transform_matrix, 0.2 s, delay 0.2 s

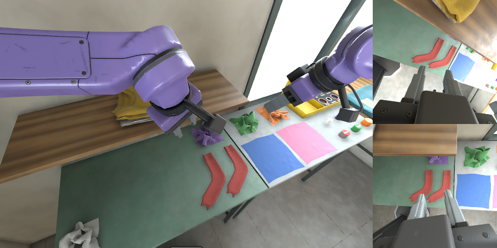R 481 -247 457, 38 27 -89, 58 -82 0, 36. L 401 7 458, 34 -15 -93, 60 -73 33, 36. Base. Head 0 48. Camera 139 1 758, 66 0 -75, 0 -100 0
right matrix: 0.726 0.576 0.376 0.481 0.511 -0.818 0.265 -0.247 0.460 0.000 -0.888 0.457; gripper: 0.036
left matrix: 0.724 0.601 0.339 0.401 0.672 -0.726 -0.147 0.007 0.157 0.334 -0.929 0.458; gripper: 0.036
base: 0.000 0.000 0.000
head: 0.000 0.836

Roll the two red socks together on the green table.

right matrix: 0.722 0.576 0.384 0.472 0.510 -0.818 0.266 -0.248 0.467 0.004 -0.884 0.461
left matrix: 0.717 0.605 0.346 0.393 0.678 -0.721 -0.143 0.005 0.164 0.337 -0.927 0.461
base: -0.038 0.001 -0.038
